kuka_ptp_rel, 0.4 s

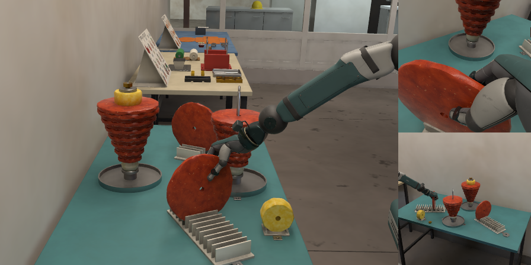R joints -79 34 96 5 52, 156 671 151, -41 39 -82, 77 64 -8, 8, tips 16 35 124, 23 57 125, 3 58 125. Torso joints 474. Base. Camera -1013 484 665, 93 17 -31, 19 -98 2

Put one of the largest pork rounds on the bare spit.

PTP_REL {A1 0.92, A2 -4.80, A3 -3.21, A4 9.70, A5 4.01}
GRIP(0.0)
